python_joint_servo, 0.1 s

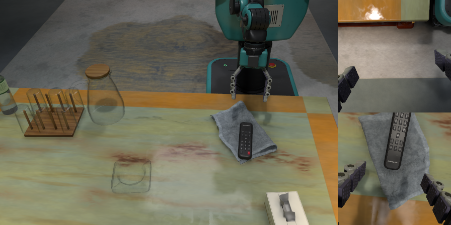R joints -12 56 160 -5 75 19, 595 -82 144, 27 -3 -96, -11 -99 0, 90. L joints 27 40 140 15 94 -107, 520 358 273, 5 -26 -96, -99 -17 0, 116. Torso joints 9. Camera 1517 -211 845, -76 -12 -64, -11 99 -7
right.servo_j([-0.206, 0.976, 2.793, -0.086, 1.308, 0.331])
right.gripper.move(0.090)
left.servo_j([0.476, 0.693, 2.448, 0.256, 1.643, -1.867])
left.gripper.move(0.116)
torso.move(0.009)

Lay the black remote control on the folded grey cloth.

right.servo_j([-0.208, 0.891, 2.742, -0.087, 1.305, 0.334])
